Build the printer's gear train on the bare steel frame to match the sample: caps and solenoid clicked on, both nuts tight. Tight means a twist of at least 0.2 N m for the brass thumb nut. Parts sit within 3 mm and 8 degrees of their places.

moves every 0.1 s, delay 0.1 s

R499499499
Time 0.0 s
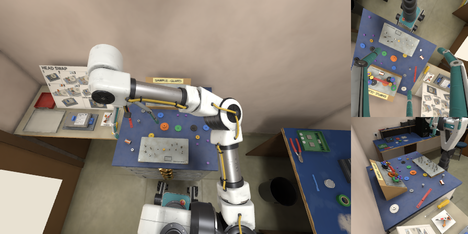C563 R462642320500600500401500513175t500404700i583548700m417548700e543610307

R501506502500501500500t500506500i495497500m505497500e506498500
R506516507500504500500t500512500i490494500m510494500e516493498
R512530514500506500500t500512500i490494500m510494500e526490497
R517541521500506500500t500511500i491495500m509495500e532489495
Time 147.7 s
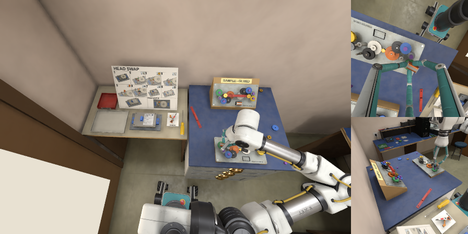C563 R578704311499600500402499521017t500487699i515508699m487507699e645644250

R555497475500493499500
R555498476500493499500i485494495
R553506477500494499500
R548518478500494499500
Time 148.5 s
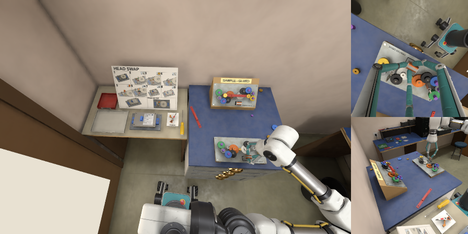C563 R607714298500600500400500505017t500487698i514508699m487507699e648655218

hold
R498500499
hold
hold
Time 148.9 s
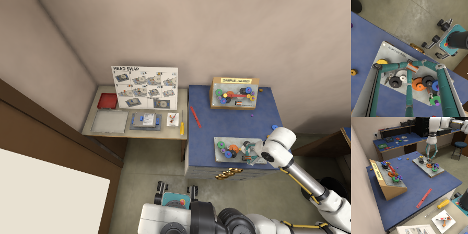C563 R608716298500600500400500504017t500487698i514508699m487507699e648655217

Ri485494495m515494495
hold
R499499500
R498501500500501500500
R498502500
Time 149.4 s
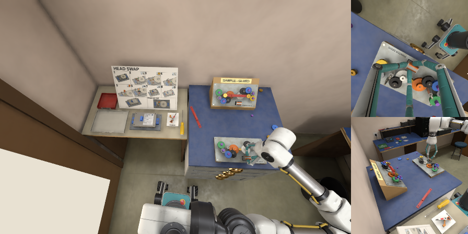C563 R608716298500600500400500504017t500487698i514508699m487508699e648655217

R498503499
R499503499
R499503499t500507498m516494494
hold
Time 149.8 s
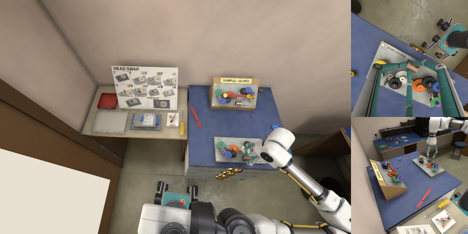C563 R608717298500600500400500505017t500487698i514508699m487508699e648655217

hold
R499499499
hold
hold
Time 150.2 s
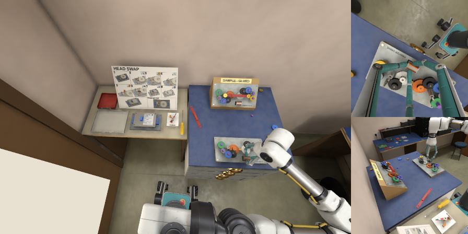C563 R608718298500600500400500505017t500487698i514508699m487508699e648656217

hold
Rt500506498i488496496m512496496
Rt500502500i496499499m504499499
Rt500499500i501500500m499500500
Rt500499500i501500500m499501500
Rt500498500i501501500m499501500
Rt500498500i502501500m498501500
Rt500494500i505503500m495503500
Rt500492500i506504500m494503500
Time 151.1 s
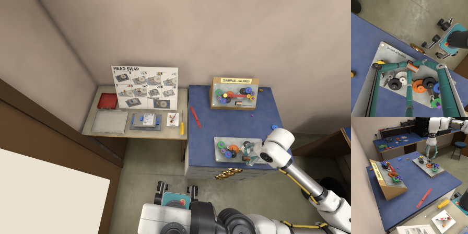C563 R608718298500600500400500505023t500484699i517510699m484509700e648655217

Rt500493501i503502500
Ri501501500
R498497499
R498489499t500499500
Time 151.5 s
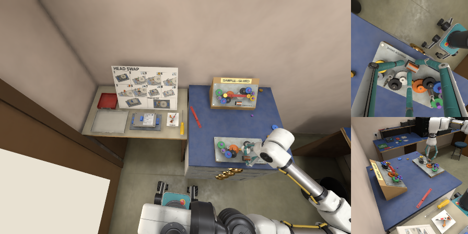C563 R608718298500600500400500505036t500476700i522512699m478512700e648655217

R499480499
R499470500
R499467500
R498475500
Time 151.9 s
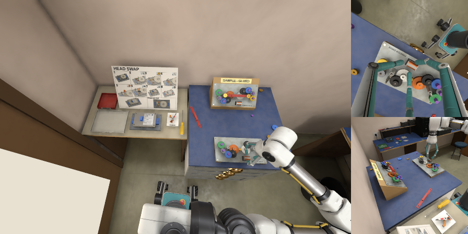C563 R608711298500600500400500505037t500475700i522512699m478512700e648654218

hold
hold
R499498499
hold
B500499500
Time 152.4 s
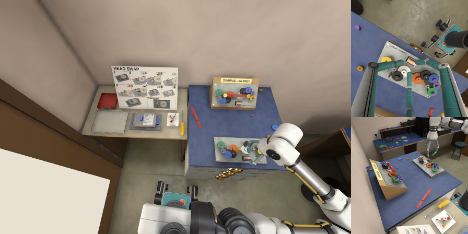C563 R608707298500600500400500505037t500475700i522512699m478512700e649654219

B501494500
B502484500
B503472500
B503462500
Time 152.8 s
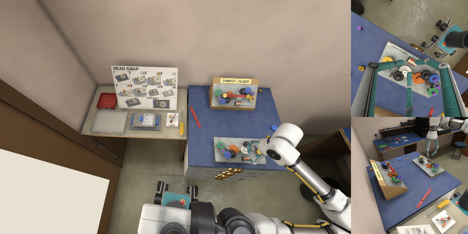C563 R610706298501600500400501505037t500475700i522512699m478512700e654654218

B504453500
B505446500
B506442500
B507441500
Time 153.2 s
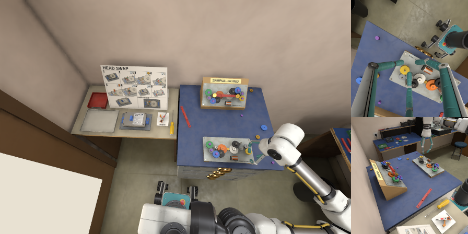C563 R610706298500600500400500505037t500475700i522512699m478512700e654654218

B507441500
B506443500
B505447500
B505453500
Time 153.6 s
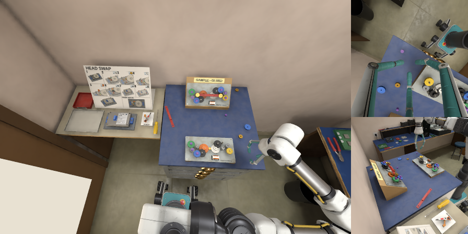C563 R608707298500600500400500505037t500475700i522512699m478512700e651654219

B504461500
B503471500
B502482500
hold
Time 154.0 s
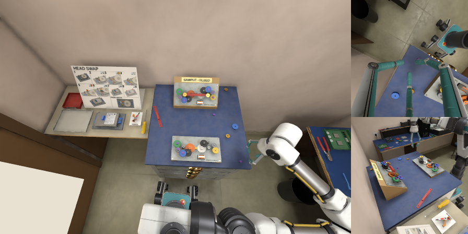C563 R605707299500600500400500505037t500475700i522512699m478512700e646654220

hold
hold
hold
hold
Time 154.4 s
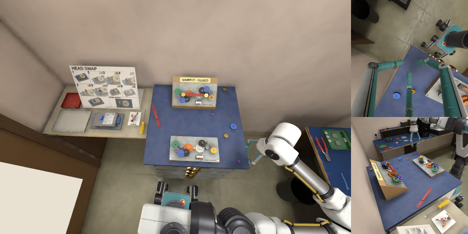C563 R606706299501600500400501505037t500475700i522512699m478512700e648654220

R502499500m500501500 B500500500
R500494506t500494500i505503500m495503500
R497490517m494504500
R494494534t500495500i505503500
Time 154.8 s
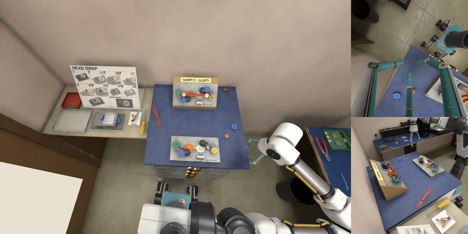C563 R607706300500600500400500505043t500472700i524514699m476514700e649653222

R492504548i502501500m498501500
R491512557
R490515559
R490515560e491498551
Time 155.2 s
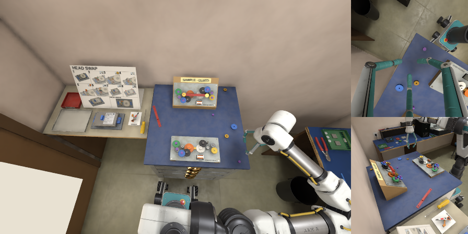C563 R605707316500600499400500505050t500469700i527516699m473516700e647651240

R490516559e488498550
R491517559e486498548
R491519557
R492523549501499500500
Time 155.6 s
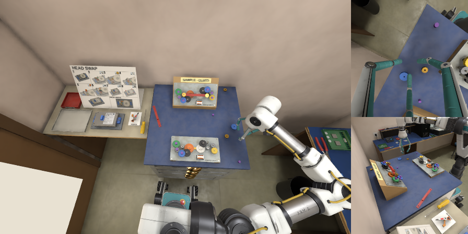C563 R602714338500600499400500505050t500469700i527516699m473516700e642650259

R494528538
R496528522
R498524509
R499515501
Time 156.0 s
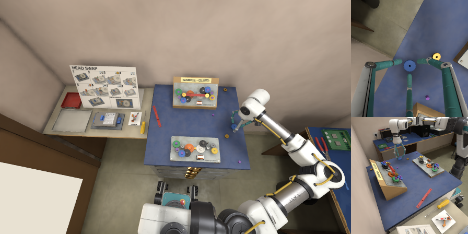C563 R601723350500600499400500504050t500469700i527516699m473516700e639654267

hold
hold
hold
R497500499
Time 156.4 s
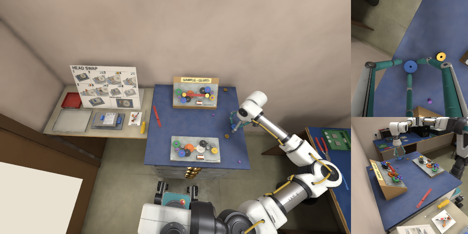C563 R601726351500600500400500504049t500469700i527516699m473516699e639654267

R495499499
hold
hold
hold
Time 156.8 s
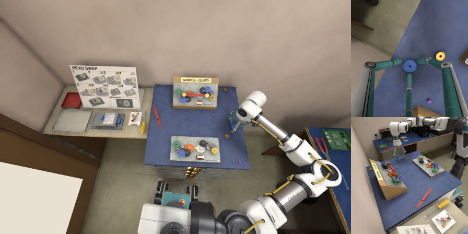C563 R600726351500600500400500504049t500468700i527515699m473514699e639654267

Rm499502500
hold
Rt500503500i498499500m502500500
Rt500505500i496498500m504498500
Rt500505500i496498500
Rt500505500i496498500m504498500
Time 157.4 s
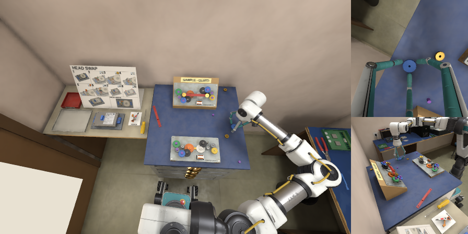C563 R600726351500600500400500504042t500472700i524514699m476514699e639654267

Rt500505500i496498500m504498500
Rt500505500i496498500m504498500
Rt500505500i496498500m504498500
Rt500502499i498499499m502499499
Rt500506498i493495498m507496498
Rt500510497i487492496m512493496
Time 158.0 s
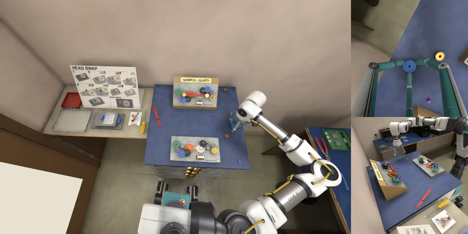C563 R600726351500600500400500504035t500476699i521512699m479512699e639654267

R498497498t500512497i486491496m514492496
R497488497t500511497
R493478495i486492495
R480471488501499500500
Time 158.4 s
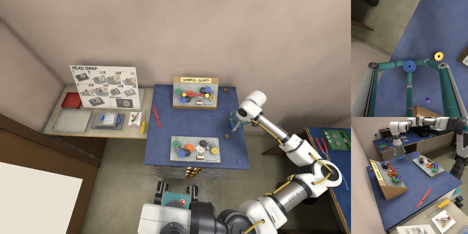C563 R599723350500600500400500504033t500477699i520512699m480512699e639653267

R467471480
R456476473e500490499
R451482470e497490504
R449486469499499500500
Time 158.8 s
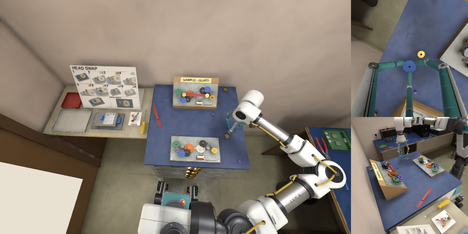C563 R586714342500600501400500503033t500477699i520512699m480512699e639650267

R449488469
R450488469
R449488468
R449489468
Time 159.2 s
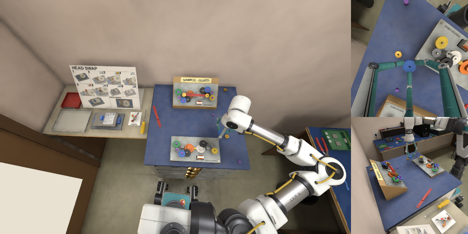C563 R568710331500600501400500503033t500477699i520512699m480512699e636647271

R451492470500499500500e489491516
R460498475i487491496e491493513
R471504482
R484506489
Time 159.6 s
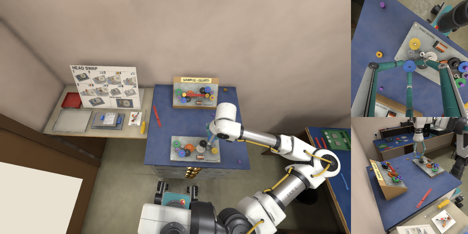C563 R554710323501600501400501502033t500477699i520512699m480512699e633645277

hold
R498500498499500501500
R499499499
hold
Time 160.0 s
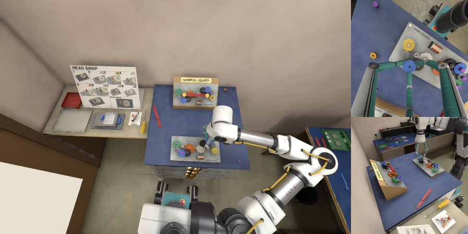C563 R553711321500600500400500502033t500477699i520512699m480512699e632645278

hold
hold
R499500499
hold
R500502499
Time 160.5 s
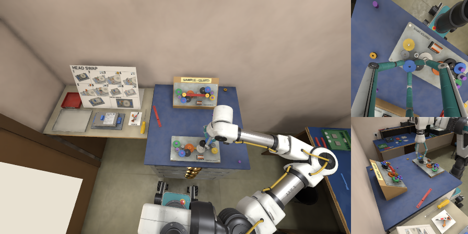C563 R553711321500600500400500502033t500477699i520512699m480512699e633645278

R499503499
R499504499
R499503499
hold
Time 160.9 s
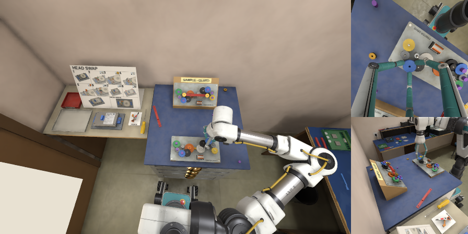C563 R553712321500600500400500502033t500477699i520512699m480512699e633646277

R499500499
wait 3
R499502499
R499505499
R499506499
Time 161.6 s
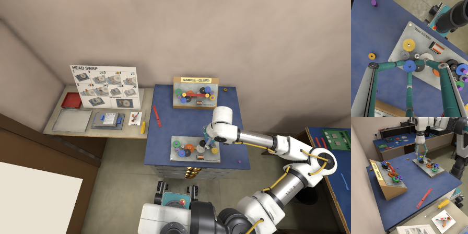C563 R553713321500600500400500502033t500477699i520512699m480512699e633647278

R499504499
R499503499i487490495
R499502499
hold
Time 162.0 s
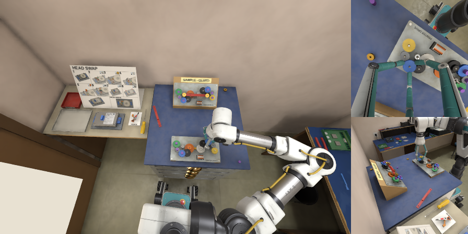C563 R553715321500600500400500502033t500477699i520512699m480512699e633648277

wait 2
Rt500507498i490493497m510495497
Rt500502499i496498499m504498499
Rt500499500i501500500m499500500
Rt500499500i501501500m499500500
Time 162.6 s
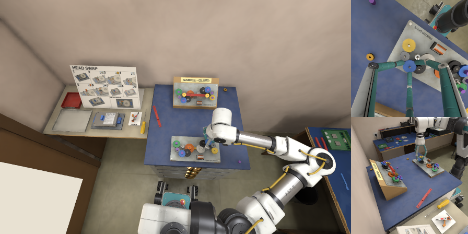C563 R553716321500600500400500502035t500476699i521512699m480512699e633648277

Rt500498500i502501500m498501500
hold
R499497500
R500488504501499500500t500499500
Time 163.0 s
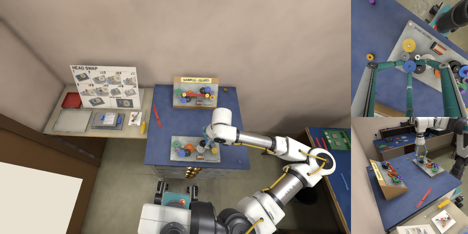C563 R553716321500600500400500502039t500474699i523513699m478513699e633648277

R502479511501497500500m499500500
R507479527500495500500
R512487543500494500500t500499500
R515498556500494500500e490501514
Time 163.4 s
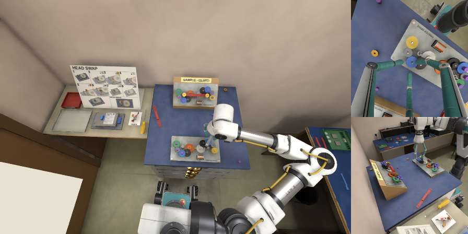C563 R555710328499600500400499498040t500473699i523513699m477513699e632646280

R517505560500494499500
R517508560500494499500
R518509559501493499500
R518510559501493500500
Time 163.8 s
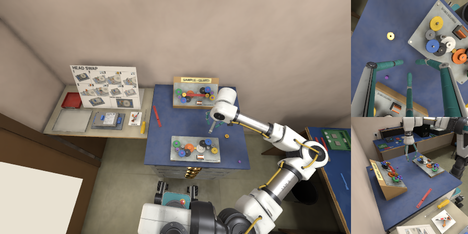C563 R561712349500600499400500490041t500473699i523513699m477513699e626648287

R517512558502493500500e481507522
R514519551502494500500
R512525542502494499500
R507528525501495499500
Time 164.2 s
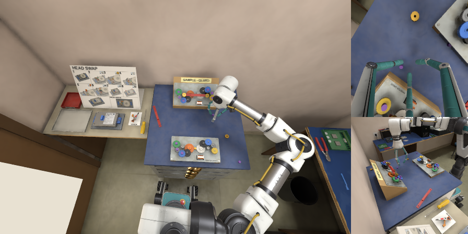C563 R567717368499600499402499482041t500473699i523513699m477513699e619650293

R503525511
R500516502
hold
hold
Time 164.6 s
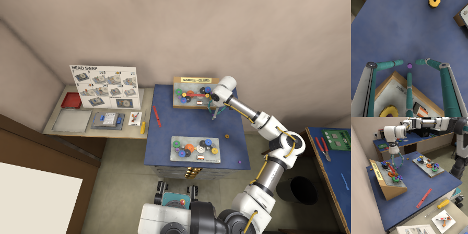C563 R569725373500600499402500479041t500473699i523513699m477513699e618654295

hold
hold
hold
R498499499t500504500i496498500m504498500
R497499500
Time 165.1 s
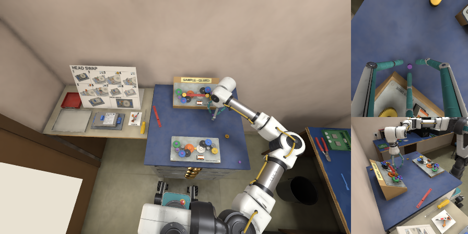C563 R569725373500600500402500479039t500473699i522513699m477513699e618654295

Rt500504500i496498500m504498500
Rt500504500i496497500m504498500
R499498499t500504500i496497500m504498500
Rt500504500i496498500m504498500
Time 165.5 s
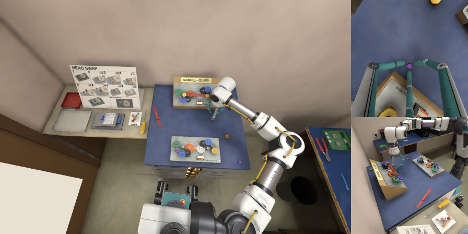C563 R568726373500600500402500479027t500479699i517509699m483510699e618654295

Rt500504500i496498500m504498500
Rt500504500i496498500m504498500
Rt500504500i496498500m504498500
Rt500504500i496498500m504498500
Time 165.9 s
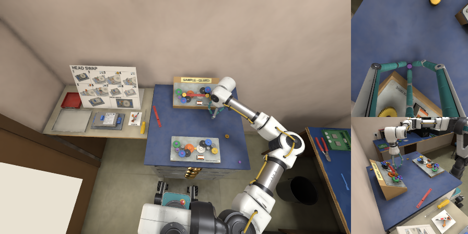C563 R568725373500600500402500479016t500484699i512507699m488508699e618654295

Rt500504500i496498500m504498500
Rt500504500i496498500m503498500
Rt500499500i499499500m500499500
Rt500503499i495496498m505496498
